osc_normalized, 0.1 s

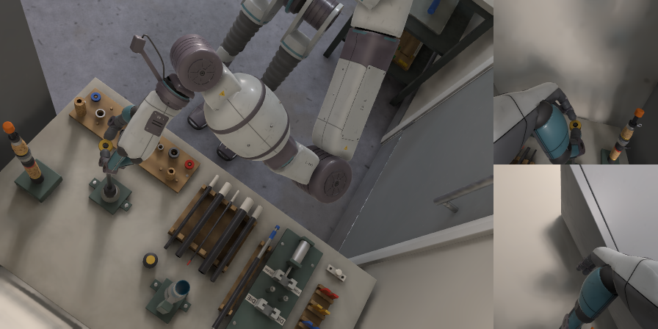R 585 -191 1483, 54 72 -43, 84 -48 25, 119, tips 21 -14 152, 30 130 154, 6 130 155. L 717 33 1092, 34 -43 -84, -81 -58 -3, 9, tips 25 -36 134, 26 -76 135, 8 -55 84. Camera 930 294 1957, -41 -4 -91, -62 74 25

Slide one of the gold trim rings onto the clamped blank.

[0.000, 0.000, 0.000, 0.000, 0.000, 0.000, -1.00, 0.000, 0.000, 0.000, 0.000, 0.000, 0.000, 0.000, 0.000, 0.000, 0.006, 0.000, -0.075, 0.000, 0.000, 0.000, 0.91, 0.000, 0.000, 0.000, 0.000, 0.000, 0.000, 0.000, 0.000, 0.000]
